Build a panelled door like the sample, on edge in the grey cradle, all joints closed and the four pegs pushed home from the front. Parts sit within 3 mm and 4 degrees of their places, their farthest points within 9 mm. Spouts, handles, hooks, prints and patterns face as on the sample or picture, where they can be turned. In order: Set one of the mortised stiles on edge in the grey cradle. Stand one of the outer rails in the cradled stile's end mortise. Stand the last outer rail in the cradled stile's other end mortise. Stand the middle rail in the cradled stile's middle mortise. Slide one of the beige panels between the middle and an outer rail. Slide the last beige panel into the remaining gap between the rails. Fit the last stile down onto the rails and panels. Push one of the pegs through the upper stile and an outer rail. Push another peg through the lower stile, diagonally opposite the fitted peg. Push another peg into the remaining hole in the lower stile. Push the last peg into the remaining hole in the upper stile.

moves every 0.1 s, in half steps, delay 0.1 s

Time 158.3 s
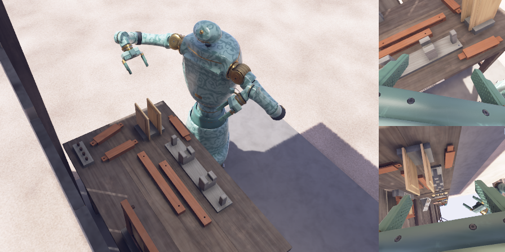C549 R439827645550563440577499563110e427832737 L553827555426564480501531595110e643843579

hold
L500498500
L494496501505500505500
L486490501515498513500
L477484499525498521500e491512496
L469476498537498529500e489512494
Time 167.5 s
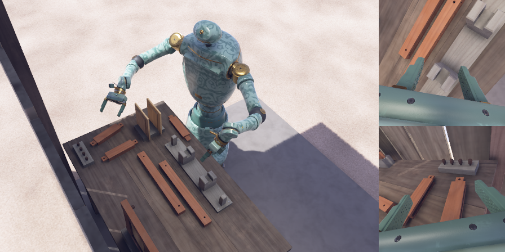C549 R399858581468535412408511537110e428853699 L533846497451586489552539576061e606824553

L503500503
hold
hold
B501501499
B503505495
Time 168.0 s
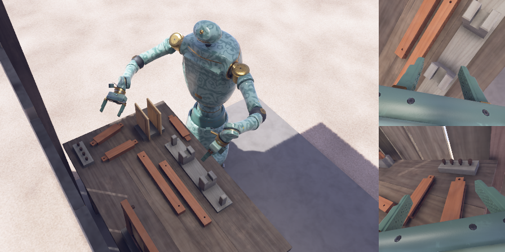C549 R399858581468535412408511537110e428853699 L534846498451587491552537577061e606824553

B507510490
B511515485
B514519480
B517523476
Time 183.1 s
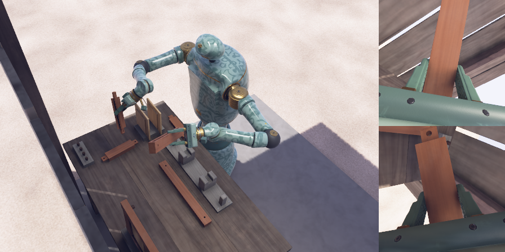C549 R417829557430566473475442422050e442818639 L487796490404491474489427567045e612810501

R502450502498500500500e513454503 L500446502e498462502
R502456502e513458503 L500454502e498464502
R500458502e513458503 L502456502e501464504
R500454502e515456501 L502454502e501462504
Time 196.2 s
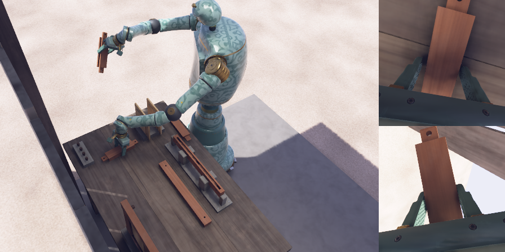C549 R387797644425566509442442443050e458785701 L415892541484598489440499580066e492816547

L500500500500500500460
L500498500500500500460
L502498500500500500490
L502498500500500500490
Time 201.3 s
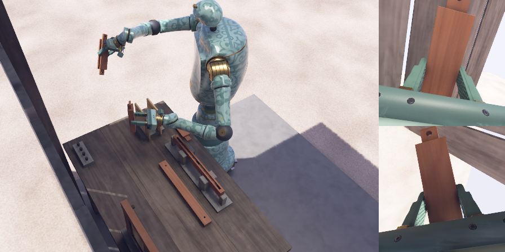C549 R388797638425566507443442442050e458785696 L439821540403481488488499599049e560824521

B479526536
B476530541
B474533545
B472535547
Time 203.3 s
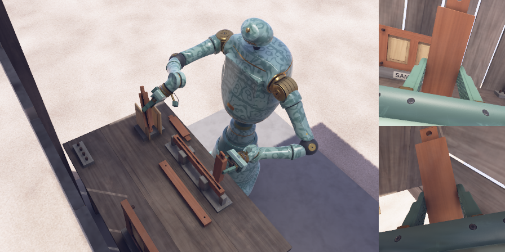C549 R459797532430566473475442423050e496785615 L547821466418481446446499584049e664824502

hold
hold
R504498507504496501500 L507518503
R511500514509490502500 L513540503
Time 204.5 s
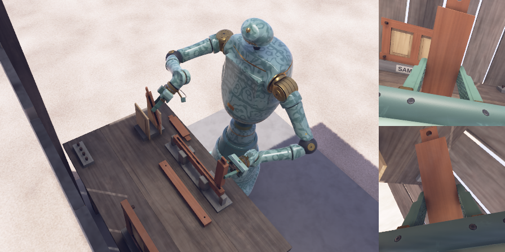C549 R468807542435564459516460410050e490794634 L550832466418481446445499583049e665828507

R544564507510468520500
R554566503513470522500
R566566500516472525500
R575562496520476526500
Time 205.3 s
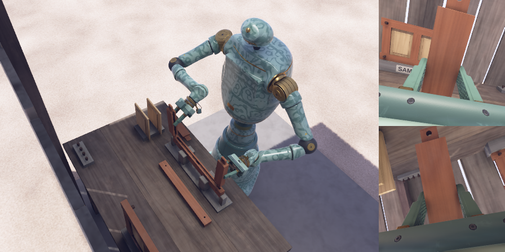C549 R493830542432554450555491417050e495807633 L550832466418481446445499583049e665828507

R522506499
R508502500502500502500
hold
hold
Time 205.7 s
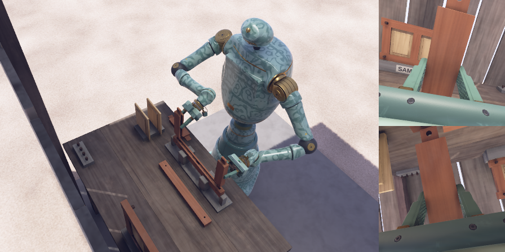C549 R500832541430552451556499417050e498810628 L550832466418481446445499583049e665828507

R500506500 L502508500
R500514500498498498500 L502518500500502498500
R500524500 L502528500
R500530500 L500532500
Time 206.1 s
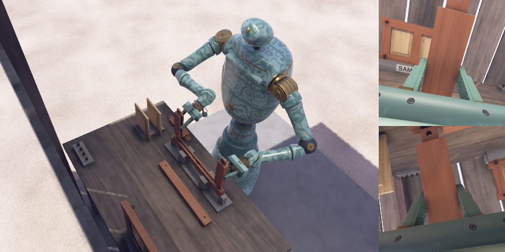C549 R500834541430552451557499418050e498811629 L550834466418482446445499584049e665828507

R500536500502500500500 L498536500
R500546498505500497500 L496546501503500495500
R495554497505500495500 L495554497
R495550497 L496552499
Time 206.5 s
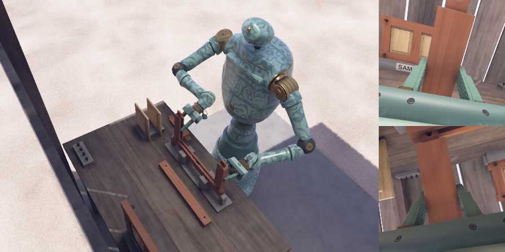C549 R500839541430551450557498418050e499812629 L550839466418480446445500584049e663830508

R498538500 L498538500
hold
hold
hold
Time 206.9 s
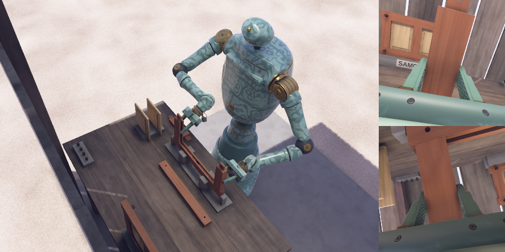C549 R500843541430551450557498418050e500813630 L550843466418481446445500584049e662831509

R500510500502500498500 L500510500502500498500
R500502500502500500513 L502502502500500500514
L502500502500500502500
R500498500500500500500
L502498502
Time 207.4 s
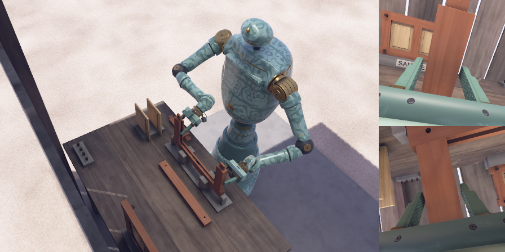C549 R500844540430552451557499418063e500814630 L550843466418480446445499584063e662831509

R503496503 L503500503
R510492508 L512504508
R521484514 L524506517
R536474523e507510503 L543508528
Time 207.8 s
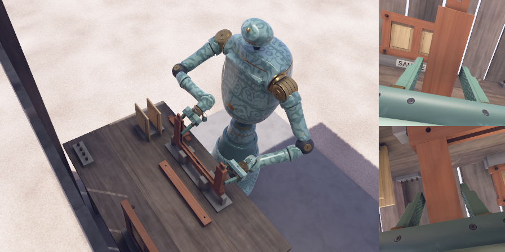C549 R501843541430552450557499418063e500814630 L551844467418480446445499584063e663831509

R544468532 L551512536
R537472537499502496500 L541516540506502501500
R519480541496506491500 L524518544515506503500
R494492548492510483500 L502520547525510503500
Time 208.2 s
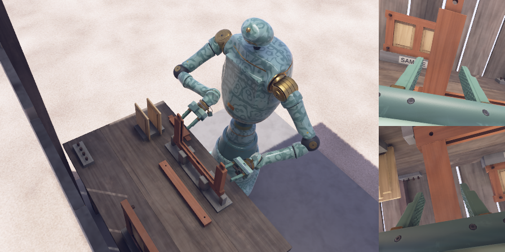C549 R508837547431552450557498418063e501817632 L560846473418481446446498584063e671828512

R473500555489514476473 L486522550533512503500
R460504560489516470500 L480524549537512502500
R458504560489518468500 L479524547539512502503
R457500556491520467500 L481524545539514500500
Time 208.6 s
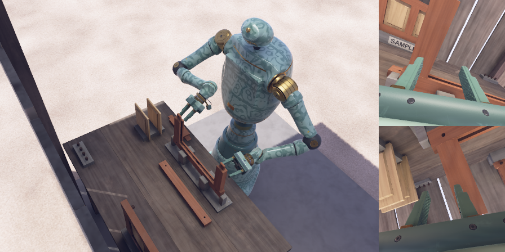C549 R504837558436560452548483414035e499818643 L559851483414491449452478585063e673828515

R456498550492520465500 L483524543538514498500
R455496546494520464500 L486524540538512496500
R454496543494520464500 L486524540538512496500
R454494534497520466500 L488524537538512494500e498490480
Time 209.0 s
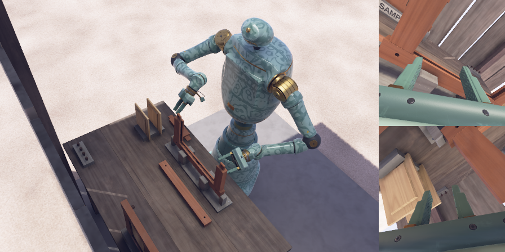C549 R494836570447574458527467409036e496813660 L555856493410507458460452578066e673829516

R453494530496520464500 L487522535537512492500
R454492524498522464500 L489524533539512490500
R454492522498522464500 L489522535539512490500
R457492519499520465500 L491522535536512488500
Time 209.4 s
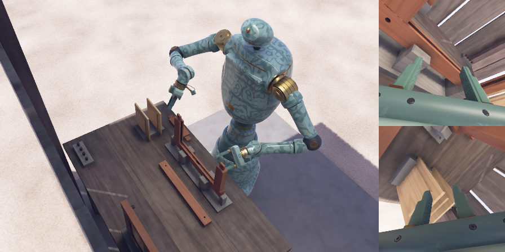C549 R485836576460584462507462408036e494808666 L552860500407520468463436568066e672827511

R459492517499518467500 L492520530534510489500
R475494507500512480500 L494514520523506493500
R490498502
hold
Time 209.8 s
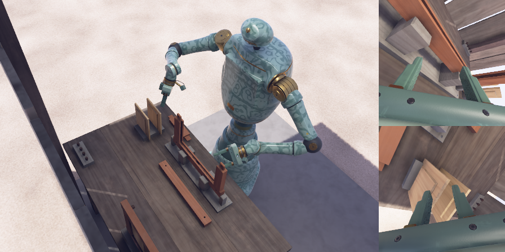C549 R477835579475591466487462408036e492804667 L550864506407532481462425554066e669823505

hold
hold
hold
R500500500
R500502500 L500500498
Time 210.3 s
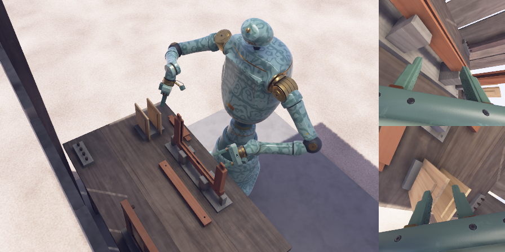C549 R477835579475591466487462408036e492804667 L551864506407533481462425554066e669823505

hold
hold
hold
R482496504501508485500 L497508515515504493500
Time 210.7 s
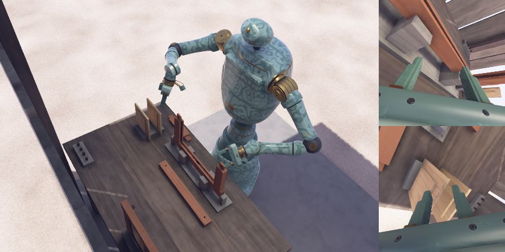C549 R477835579475591466487462408036e492804667 L550865506407533481462425554066e669823505

R465494508500518471500 L492516528530508487500
R455494508499522465500 L490520531535510484500
R456496505499522465500 L491520533535510484500
R458496503499522467500 L491518535537508482500
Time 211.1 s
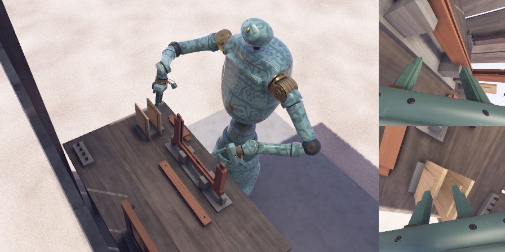C549 R470835580489594469469467411036e491802666 L549868511410543494458419541066e665820499

R457496501499524467500 L491518535537506480500
R455500501499524467500 L489518535535506480500
R457502499497524468500 L486516538535506480500
R457504499497526468500 L484516540536504478500
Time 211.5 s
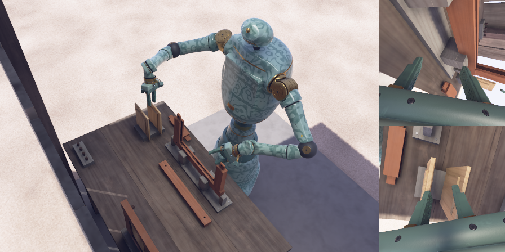C549 R459835580509594468445478419036e489798660 L546872520418556513447417519066e655815490

R458506497498526470500 L483514543534502476500
R456508497498528470500 L481512547533500474500
R458510497496528472500 L478512550531498473500
R461512498497526474500 L472512553531498471500
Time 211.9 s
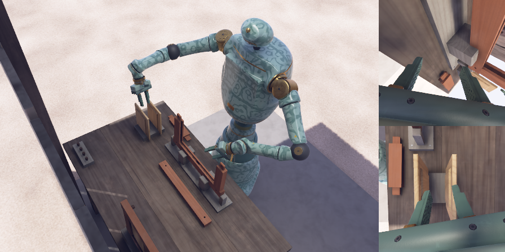C549 R451836579523590464427491432036e488796651 L542875529429565527433426501066e643814486

R465514497497524478500 L469510558531496471500
R473510498497518484500 L464508561529492471500
R484508499498512490500 L461506566526490470500
R492502502499506496500 L455504569522488469500
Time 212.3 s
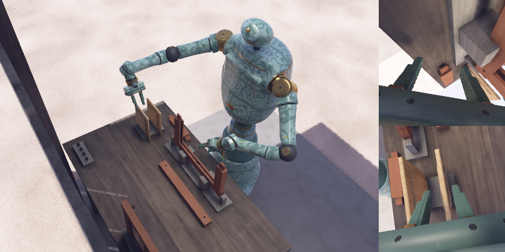C549 R445839579529586459419499442036e488794645 L536877540440571537421441486066e632816486

L452504574520486467500
L449504576518484468500
L445502579518482468500
L442498582516482468500e394508549
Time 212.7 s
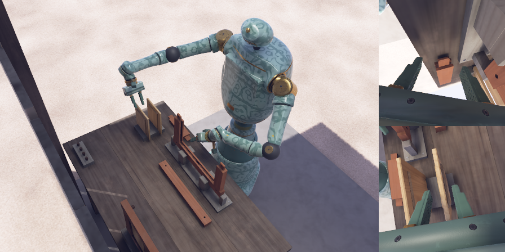C549 R444839579529586458418500443036e488794643 L526878555454578542412464470066e613821492

L440498582514480468500
L436496585509478467500
L438496585510480469500
L447494569507482476500
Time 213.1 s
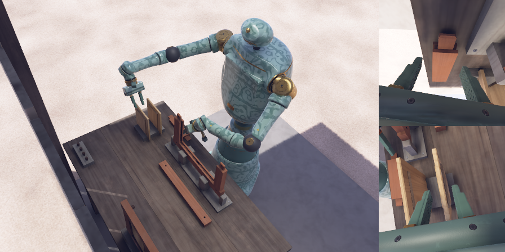C549 R444839579529586458418500443036e488794643 L513878573468584544411489455066e591822504

L463496549504486483500
L481498527502492491500
L494498509502498498500
hold
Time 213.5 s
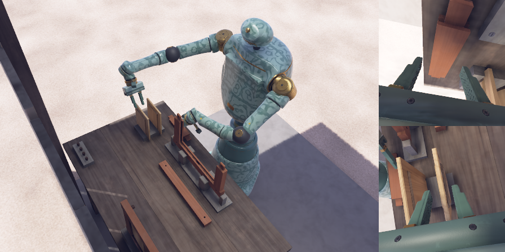C549 R444839579529586458418500443036e488794643 L506878582474586544414500448066e579821515

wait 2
L502500500
hold
L504500499
L502500500
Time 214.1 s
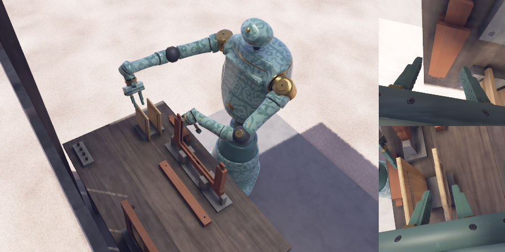C549 R444839579529586458418500443036e488794643 L506878582474586544414500448066e579821515

hold
hold
R505510497 L497508505
R510524490 L492518510
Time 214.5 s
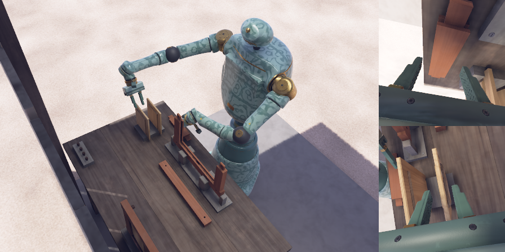C549 R445840578529586458418500443036e488794643 L506878582473586544414500448066e579821516

R513538483500502500500 L487534517
R514542481 L484544522
R513534485 L485546524
R508518490500500500464 L486538521
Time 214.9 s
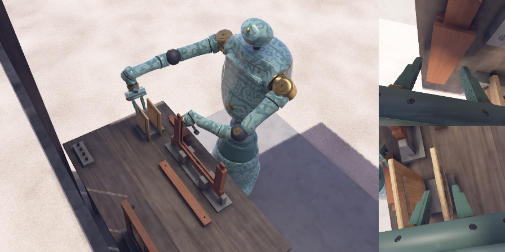C549 R447847575529586458417500444036e489798642 L503885586474586545414501449066e578823521

L491526514
L495514507
hold
hold
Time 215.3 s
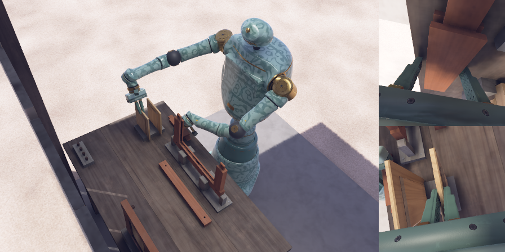C549 R448848574529586458417500444009e490799641 L501891588474586545414500448066e576825527

hold
L500498500500500500460
L500498500500500500460
L500498500500500500460
L502498502500500500490
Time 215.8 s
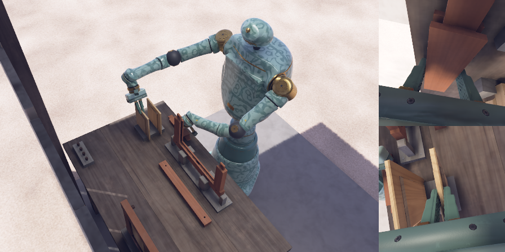C549 R448848574529586458417501444009e490799641 L501890588474586545414500448049e576825527

L502498502500500500490
L502500500500500500490
hold
hold
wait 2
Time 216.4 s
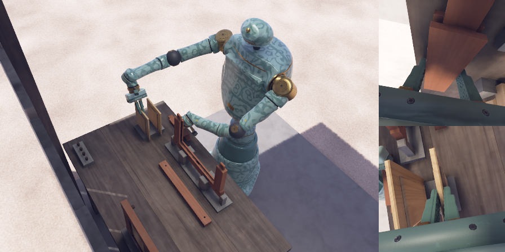C549 R448848574529586458417500444009e490799641 L501890588473586545414500448050e576825527

R500490500 L500492500
R500482500 L500482500
R502466500 L500466500
R502454502 L502454500
R502442500 L507444496496502499500
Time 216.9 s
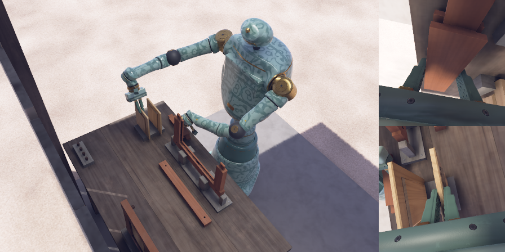C549 R448845574529586458417501444009e489798642 L501887588474586544414500448050e576824526

R505436497498500500500 L515440493493506495500
R511426494496500501500 L529434484486514491500
R515414493494500501500 L541426473481522488500
R523400493495500503500 L547418461479528486500
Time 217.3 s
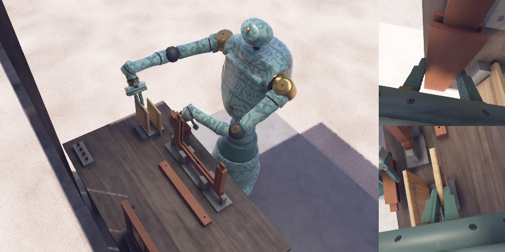C549 R448833574528586457417500444009e488793644 L504875586478589541412500452050e574818520

R531390493e489454527 L550412448477530489500
R540390496498500502500 L550414438478534492500
R551392499498500502500 L550416428481536496500
R566404502501498504500 L546420421484538499500
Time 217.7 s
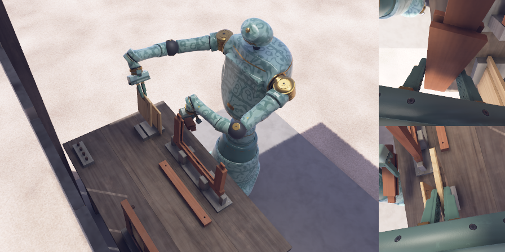C549 R455809572526586455417496445009e485783651 L515857574492596527403499475050e573801507

R579418506502498502500 L541426414484538503500
R590446511504498499500 L536436410485538505500
R599474516504498499500 L534442409486538509500
R604508517503498497500 L527450408486536511500
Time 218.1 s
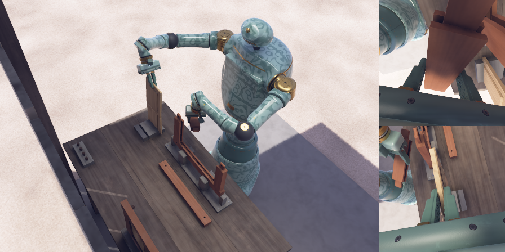C549 R469795574525587457417496444009e485778656 L522844558495598519400495498050e578793497

R601532515 L524456409486536513500
R589548514501500494500 L520464410485536515500
R570552512501500494500 L518470414485534517500
R549542508499500494500 L513476417481530518500
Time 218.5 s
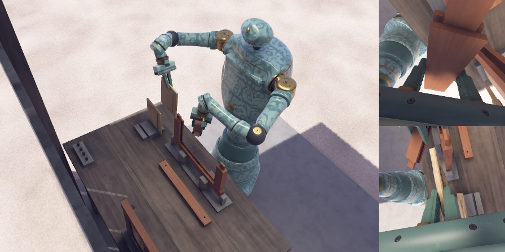C549 R491802577527587458417498444009e487784667 L527834537487599511405485528050e592787485

R530528506 L510480422479528519500
R515512505 L507484429478528519500
R507504503 L507488435476526522500
L502492442474522522500
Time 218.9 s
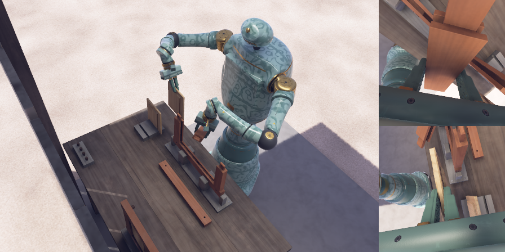C549 R496807578528586457417500444009e488787669 L529831523476597502414478547050e601788481

L501496449472520522500
L499498457470518521500
L498498464468516521500
L496500470468514521500
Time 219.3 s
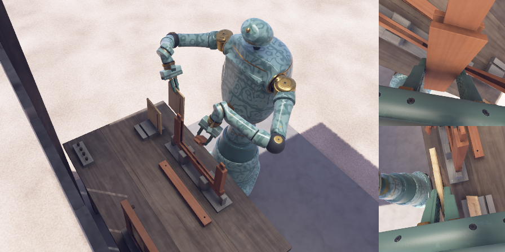C549 R497808578529586458417500444009e488787669 L529830512460591488427476564050e610791479

L496502472468512521500
L495504478468510521500
L495504485465510520500
L494504489465510520500
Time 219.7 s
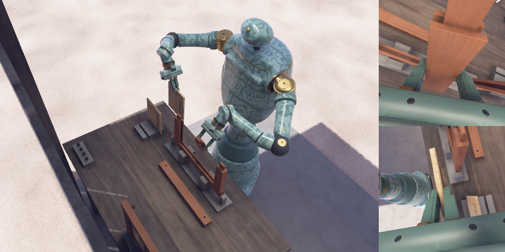C549 R497807578529586458417500444009e488787669 L527831506443577471437483576050e616796479

L492504493465508520500
L493504497465506520500
L494504499467506519500
L496502501476506513500
